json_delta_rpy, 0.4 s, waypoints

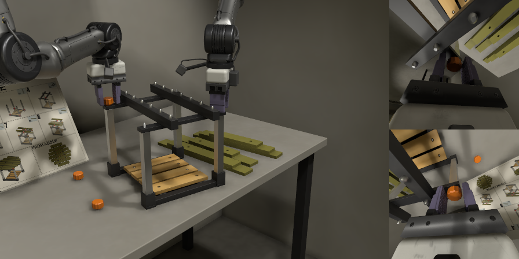R -96 98 973, 0 -1 -100, -8 -100 1, 34. L 115 328 972, 0 0 -100, -70 71 0, 34. Base. Camera 1052 -291 1317, -81 47 -35, 50 86 -1

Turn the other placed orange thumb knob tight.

{"right": {"position": {"x": 0.1, "y": 0.0, "z": 0.0}, "rotation": {"roll": 0.0, "pitch": 0.4, "yaw": 6.4}, "grip": 0.20}, "left": {"rotation": {"roll": 0.0, "pitch": -0.1, "yaw": 6.1}, "grip": 0.20}, "base": {"forward": 0.0, "left": 0.1, "turn_left": 0.0}}
